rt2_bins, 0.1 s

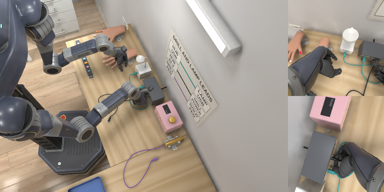R 549 105 828, 26 72 -65, 25 -70 -67, 0, tips 16 36 106, 19 56 109, 7 45 62, -10 43 55, -22 42 51. L 430 239 918, 16 -46 -87, -49 -80 34, 20, tips 15 -23 125, 15 -73 127, 7 -43 74, -10 -40 66, -21 -39 60. Base. Camera 426 -469 2069, 9 41 -91, 100 -7 6

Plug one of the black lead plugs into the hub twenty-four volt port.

0 128 128 128 128 128 128 255 128 128 128 128 128 128 128 128 128 128 128 128 128 128 128 128 128 128 128 128 128 85 128 135 127 127 120 126 128 128 128 128 128 128 128 128 128 128 128 128
